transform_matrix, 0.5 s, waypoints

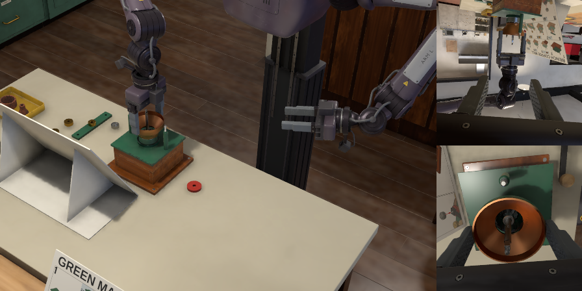R 468 -76 159, 0 0 -100, -99 -11 0, 89. L 280 243 228, 48 -87 -12, 88 48 0, 53. Base. Camera 1402 937 1200, -60 -49 -63, -65 76 3
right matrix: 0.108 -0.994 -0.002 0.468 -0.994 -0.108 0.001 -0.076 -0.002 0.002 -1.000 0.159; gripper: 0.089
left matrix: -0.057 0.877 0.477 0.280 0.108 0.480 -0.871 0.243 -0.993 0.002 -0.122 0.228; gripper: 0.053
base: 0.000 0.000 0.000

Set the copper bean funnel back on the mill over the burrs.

right matrix: 0.108 -0.994 -0.003 0.468 -0.994 -0.108 0.001 -0.077 -0.002 0.002 -1.000 0.154; gripper: 0.080
left matrix: -0.057 0.878 0.476 0.281 0.108 0.480 -0.871 0.243 -0.992 0.002 -0.122 0.229
